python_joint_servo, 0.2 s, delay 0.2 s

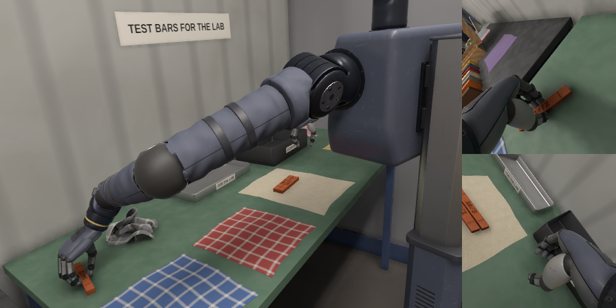R joints 34 47 -32 91 69 -65 -23, 572 -278 102, 0 0 -100, 73 68 0, 36, tips 15 21 124, 21 72 126, 4 72 126, -12 73 122, -28 75 109. L joints 21 72 -42 75 37 -68 99, 431 671 17, 0 0 -100, -7 -100 0, 15, tips 16 -32 125, 21 -63 125, 3 -61 126, -13 -60 122, -28 -58 109. Torso joints 760. Base. Camera -385 728 530, 79 -52 -31, -57 -82 -9
right.servo_j([0.597, 0.821, -0.553, 1.582, 1.206, -1.139, -0.398])
right.gripper.move(0.036)
right.move_thumb(0.015, 0.021, 0.124)
right.move_index(0.021, 0.072, 0.126)
right.move_middle(0.004, 0.072, 0.126)
right.move_ring(-0.012, 0.073, 0.122)
right.move_little(-0.028, 0.075, 0.109)
left.servo_j([0.371, 1.252, -0.737, 1.308, 0.650, -1.183, 1.732])
left.gripper.move(0.015)
left.move_thumb(0.016, -0.032, 0.125)
left.move_index(0.021, -0.063, 0.125)
left.move_middle(0.003, -0.061, 0.126)
left.move_ring(-0.013, -0.060, 0.122)
left.move_little(-0.028, -0.058, 0.109)
torso.move(0.760)
base.move(0.000, 0.000, 0.000)

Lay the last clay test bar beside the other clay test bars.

right.servo_j([0.596, 0.822, -0.553, 1.583, 1.207, -1.139, -0.398])
left.servo_j([0.366, 1.277, -0.729, 1.345, 0.663, -1.196, 1.733])
left.gripper.move(0.001)
left.move_thumb(0.015, -0.051, 0.119)
left.move_index(0.020, -0.053, 0.122)
left.move_middle(0.004, -0.055, 0.124)
left.move_ring(-0.012, -0.057, 0.121)
